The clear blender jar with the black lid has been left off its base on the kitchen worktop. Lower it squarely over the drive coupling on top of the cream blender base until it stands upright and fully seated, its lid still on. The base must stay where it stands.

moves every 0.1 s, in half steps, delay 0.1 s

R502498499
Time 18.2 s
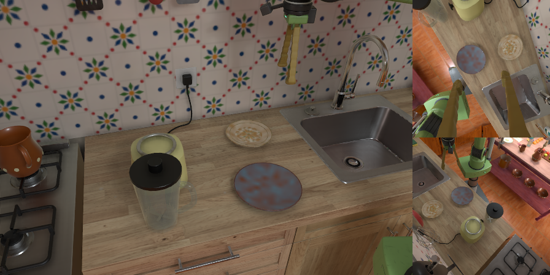C537 R555599458500600500499500600096e652527352

R497502495
R488510486499502503500
R473518472501506506500
R459526459500508509500
R445534446499510510500
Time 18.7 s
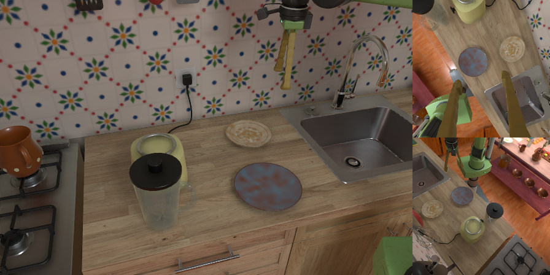C537 R551602454498600501501499600096e652527351

R434542438500512512495
R429544434501512513500
R429544430501512513491
R428544432501512513500
R427544431499512514489
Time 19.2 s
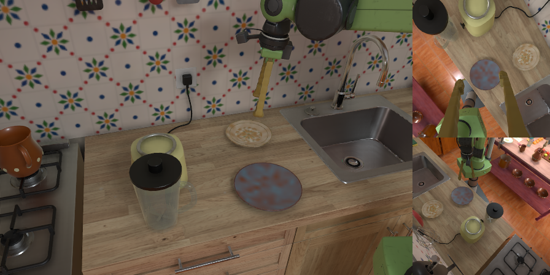C537 R533614437489599503512499599084e654527350

R427544431499512514500
R428542432501512513489
R425540432501512513500
R425540432501512513493
R425540434501512513500
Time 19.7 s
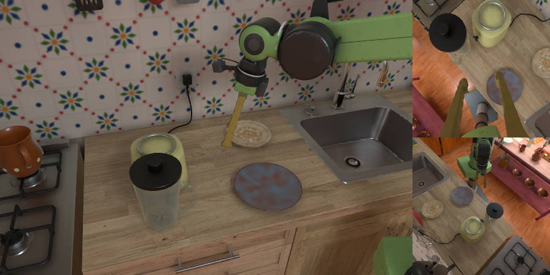C537 R513626419478597506523499597066e653527351

R425538434503512514500
R429534439502510512500
R437530444501508511500
R452522458500506509500
R467512470499506507500
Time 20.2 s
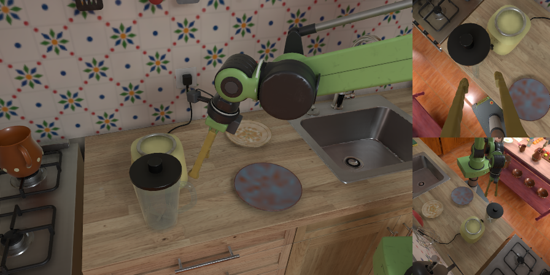C537 R494635403470595511532499595065e646527354

R484504484
R494500494
hold
hold
hold
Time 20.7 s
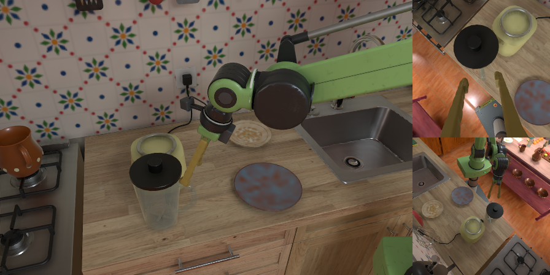C537 R491637400468594511534500594065e643527355

hold
hold
R505494502
hold
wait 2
R499512503
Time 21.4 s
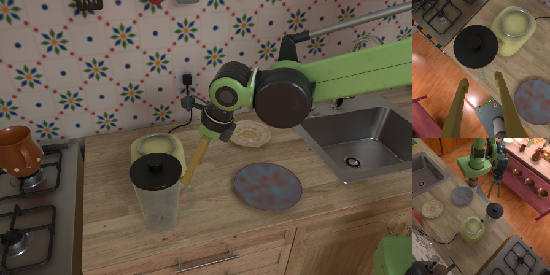C537 R491636400468594511534500594065e643527355

R493528504501500502488
R485550506
R482564508500498500472
R478564510500498500500
R478554510500500500469
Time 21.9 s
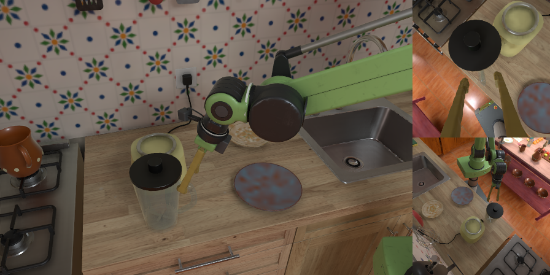C537 R488646401467594512534500594060e636528357

R485538506
R490524506
R496510505
hold
hold
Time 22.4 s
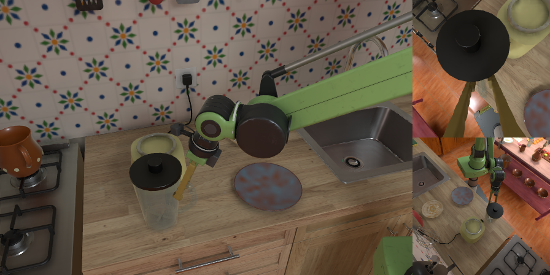C537 R484656403467594512534500594029e627530360

R502498499500500500471
hold
hold
R503496501
hold
hold
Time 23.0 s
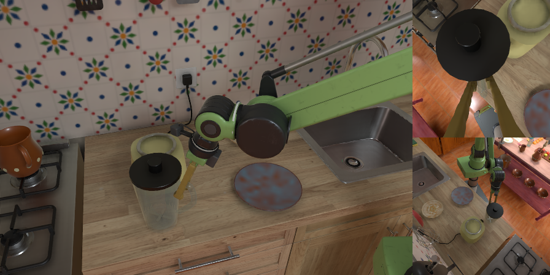C537 R484656403468594512534500594016e627530360

hold
hold
hold
hold
R501484502
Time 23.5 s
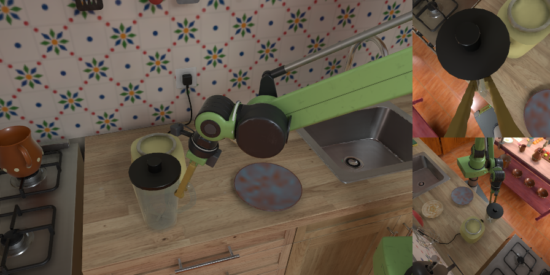C537 R484656403468594512533500594010e627530360

R501468502
R503446501
R506424499
R504402500
R503390501
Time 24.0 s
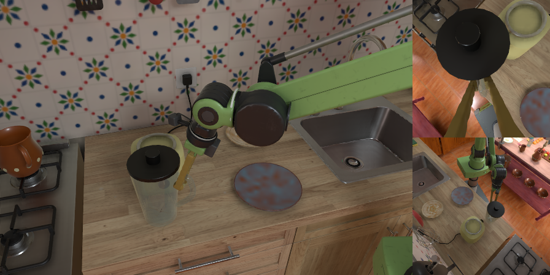C537 R484647403469594511534500594010e631529358

R503384501
R504382507
R500390530
R495406557503500505500
R490444585
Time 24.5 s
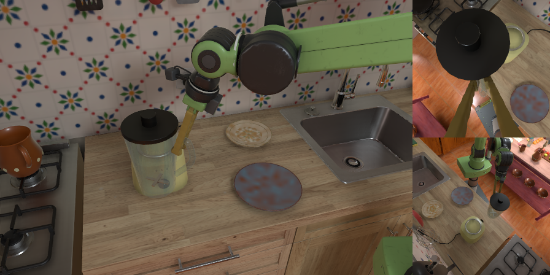C537 R484619405469594511533500594010e640527356

R489476604
R489492616502500503500
R489496616
R492500610
R492506601
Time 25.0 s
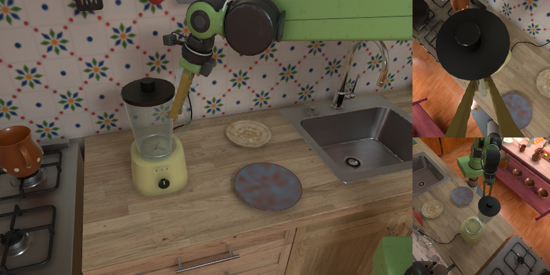C537 R480612432468594511533501594010e631529363

R495514581
R498520558
R499522530
R501518513
R504506503
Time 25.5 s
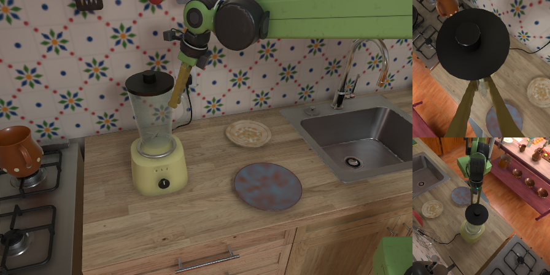C537 R478619451468594511533500594010e622532371

hold
hold
R503494498501500506500
hold
R504492500
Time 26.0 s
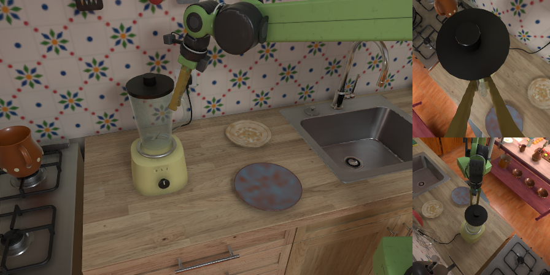C537 R478620451468594511533500594010e622532371

R503492501502500503500
hold
R504494500
R504498500
R503500501
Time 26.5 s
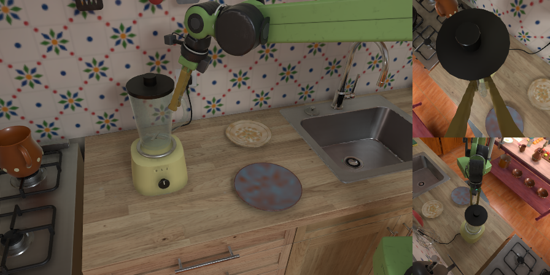C537 R478620451467594512533500594010e622532371

R503500501
R504502500
R504502500
R504502500
R503502501
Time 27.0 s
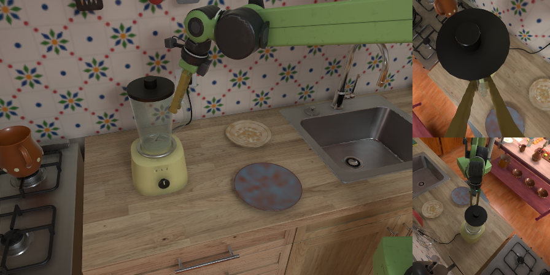C537 R478622451467594512533500594010e622532371

R504502500
R504502500
R504500500
R503500501
R503498501
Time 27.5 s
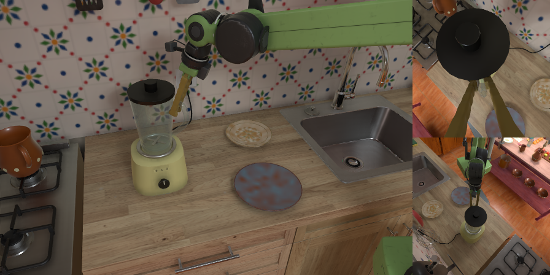C537 R478625451467594512533500594010e621532371

hold
hold
R503494498
hold
hold
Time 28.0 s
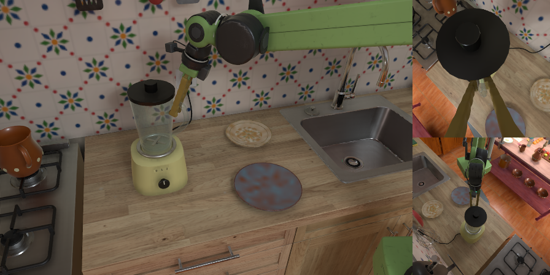C537 R478625451467593512533500594010e621532371

R503494501
hold
R503494498
hold
hold
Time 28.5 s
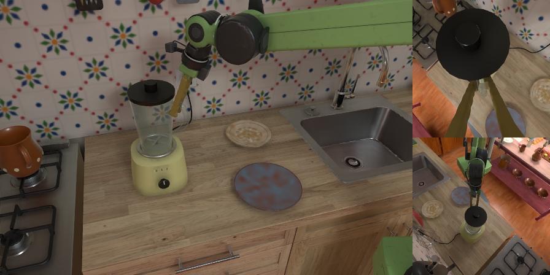C537 R478625451467594512533500594010e621532371

hold
hold
R503498501500500500516
hold
hold
hold
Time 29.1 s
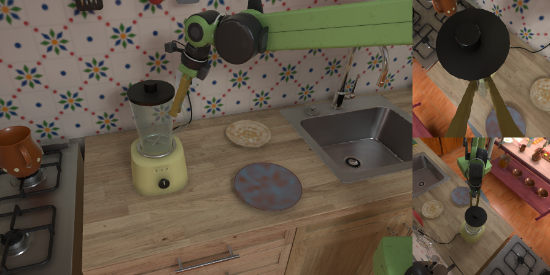C537 R478625451467594512533500594015e621532371

hold
hold
R504494500501500502508
R509486500
R515472498500500500521
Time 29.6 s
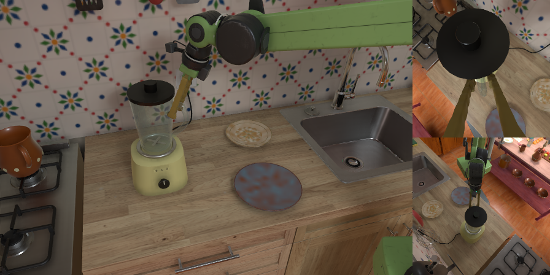C537 R478625451466593512533500594034e622532371

R525454495
R532440491500500500536
R539426488
R539424488500500500535
R535432490
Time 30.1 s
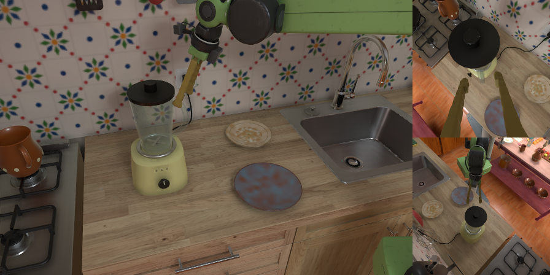C537 R485611449467594512533500594068e629530367

R529444491
R522460495
R514474497
R507488501
R504496500
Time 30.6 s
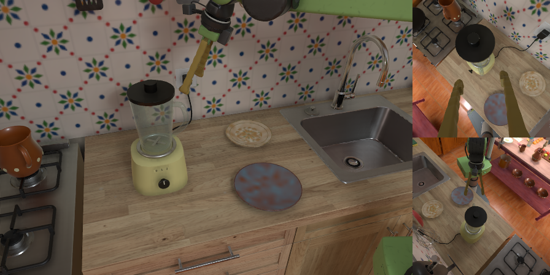C537 R490600447467594512533500594090e635528363

hold
hold
hold
hold
hold
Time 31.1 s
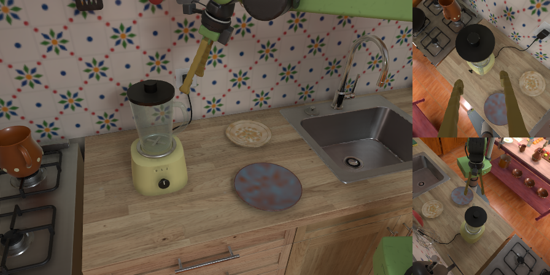C537 R490600447467594512533500594090e636528363

hold
hold
hold
hold
hold
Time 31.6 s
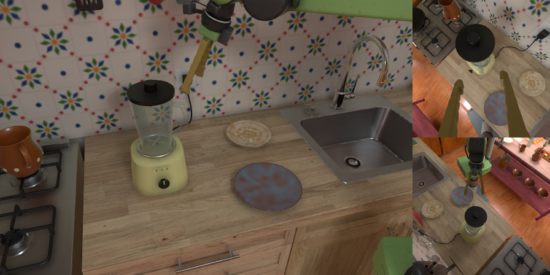C537 R490600447467594512533500594090e635528363

done
